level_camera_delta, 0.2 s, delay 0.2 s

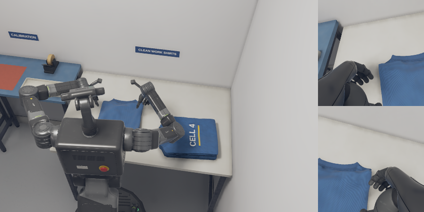R -66 1535 1328, -38 90 -19, 37 34 86, 55, tips 15 12 124, 21 82 125, 4 82 125, -13 83 122, -28 85 110. L -346 1536 1340, 34 91 -23, 26 -32 -91, 55, tips 15 -12 125, 21 -82 125, 4 -82 126, -13 -83 122, -28 -85 109. Base. Camera 2444, 3 76 65, 100 -4 0

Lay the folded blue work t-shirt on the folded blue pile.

R504516529481532499500t500500500i500500500m500500500r500500500l500500500 L510515530481471503501t500499500i500501500m500500500r500501500 B500500500
